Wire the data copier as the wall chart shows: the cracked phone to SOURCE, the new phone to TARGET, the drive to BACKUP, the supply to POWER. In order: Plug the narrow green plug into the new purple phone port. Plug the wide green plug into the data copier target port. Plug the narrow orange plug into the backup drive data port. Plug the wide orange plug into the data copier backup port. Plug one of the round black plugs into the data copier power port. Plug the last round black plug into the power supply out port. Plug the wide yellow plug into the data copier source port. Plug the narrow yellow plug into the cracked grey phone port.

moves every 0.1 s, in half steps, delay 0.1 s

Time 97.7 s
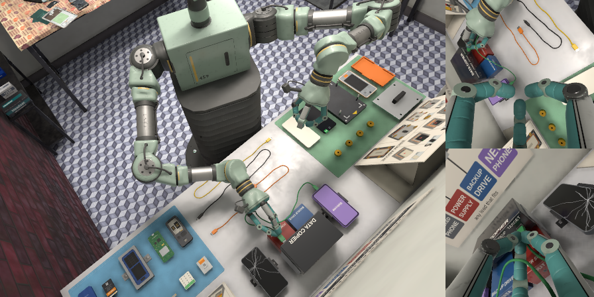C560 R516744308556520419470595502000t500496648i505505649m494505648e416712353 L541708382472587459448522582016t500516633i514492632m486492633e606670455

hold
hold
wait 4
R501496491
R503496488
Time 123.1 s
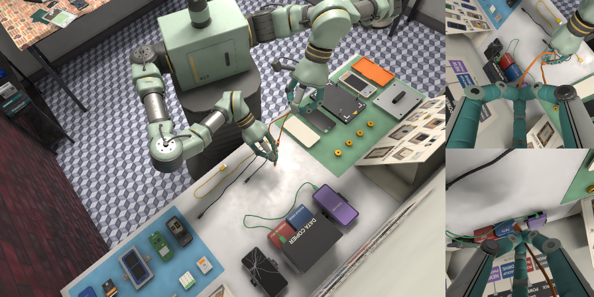C560 R517738370551568448583445510000t500497648i506505649m494505649e439684352 L532673371471587459448522582000t500507633i507496633m493496634e595647441

R489492495472474522500 L502526494
R487492494472474522500 L503526495
R487492494472474522500 L503528495
R488494493472474525500 L502528497
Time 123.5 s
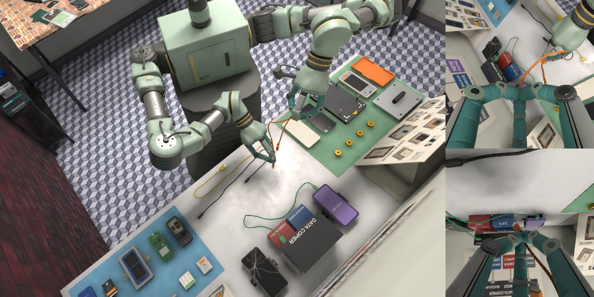C560 R516738369551566444586461532000t500497648i506505649m494505649e440680352 L533678369471587459448522582000t500507633i507496633m493496634e596651440

R489494491472476525500 L500528496
R490494489472476525500 L500528496
R491494487472476525500 L500526496
R492496486473476528500 L502526497
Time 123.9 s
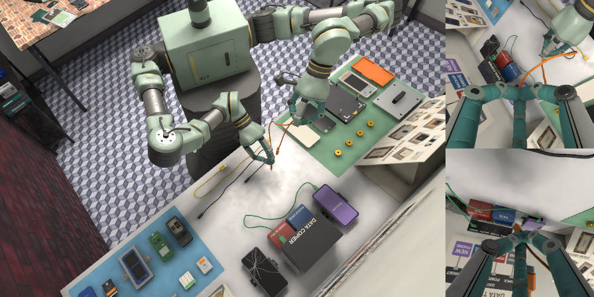C560 R514737367550564441584481551000t500497648i506505649m494505649e441675353 L534683368471587459448522582000t500507633i507496633m493496634e597654440

R495496485473476528500 L502526497
R497496482473478528500 L502528497
R498496480473478528500 L502528497
R498500477475478529500 L502526497
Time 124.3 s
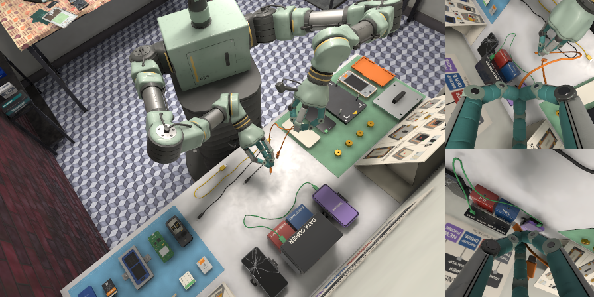C560 R513737364548562438576505564000t500497648i506505649m494505649e442671354 L535689367471587459448522582000t500507633i507496633m493496634e598657440

R499504478475478529500i474483479 L500526496
R501508477475478529500 L500526496
R503510476474478531500 L500528496
R504514474475480532500 L501528498
